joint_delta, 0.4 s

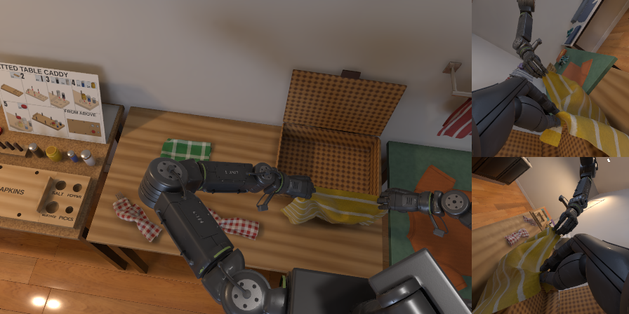R joints 61 68 -88 109 131 -34 -94, 434 -163 310, 25 33 -91, -9 95 31, 0, tips 13 32 105, 19 42 105, 4 41 105, -11 38 102, -23 39 92. L joints 91 50 -126 113 -19 11 69, 433 67 309, 25 -33 -91, 8 94 -32, 0, tips 11 -31 105, 18 -42 106, 1 -42 106, -11 -38 103, -24 -40 92. Torso joints 939. Base. Camera -29 219 1420, 45 6 -89, 15 -99 1

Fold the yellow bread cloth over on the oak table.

R419547420598389631509500t504528486i497486494m501493497r500500500l500500500 L409507444593452343449500t505469485i498517492m503509495r500499500l500499500
